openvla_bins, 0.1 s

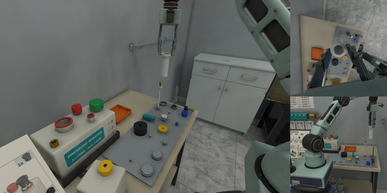R 108 -234 718, -3 88 47, 100 7 -6, 52. Base. Camera 1232, 3 -88 -47

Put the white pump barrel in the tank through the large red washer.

115 127 112 128 124 126 81 128 128 128
